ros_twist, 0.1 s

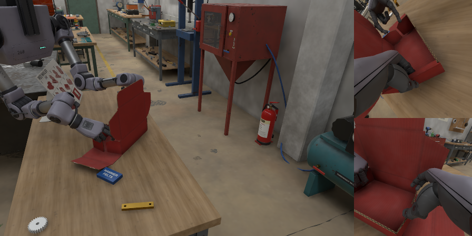R 561 -108 865, 5 52 -85, 99 9 11, 65, tips 15 7 124, 24 88 126, 5 86 124, -11 40 66, -27 38 59. L 554 132 819, 4 20 -98, -15 97 19, 3, tips 13 -33 125, 21 -50 124, 5 -53 122, -12 -43 55, -28 -40 51. Base. Camera 1231 -862 1447, -35 82 -45, 92 39 1

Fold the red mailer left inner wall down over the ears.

right_twist: {linear: {x: 0.000, y: 0.000, z: 0.000}, angular: {x: 0.00, y: 0.00, z: 0.00}}
right_gripper: {position: 0.069}
right_thumb: {thumb_x: 0.000, thumb_y: 0.000, thumb_z: 0.000}
right_index: {index_x: 0.000, index_y: 0.000, index_z: 0.000}
right_middle: {middle_x: 0.000, middle_y: 0.000, middle_z: 0.000}
right_ring: {ring_x: 0.000, ring_y: 0.000, ring_z: 0.000}
right_little: {little_x: 0.000, little_y: 0.000, little_z: 0.000}
left_twist: {linear: {x: 0.000, y: 0.000, z: 0.000}, angular: {x: 0.00, y: 0.00, z: 0.00}}
left_gripper: {position: 0.000}
left_thumb: {thumb_x: 0.000, thumb_y: 0.000, thumb_z: 0.000}
left_index: {index_x: 0.000, index_y: 0.000, index_z: 0.000}
left_middle: {middle_x: 0.000, middle_y: 0.000, middle_z: 0.000}
left_ring: {ring_x: 0.000, ring_y: 0.000, ring_z: 0.000}
left_little: {little_x: 0.000, little_y: 0.000, little_z: 0.000}
cmd_vel: {linear: {x: 0.000, y: 0.000}, angular: {z: 0.00}}
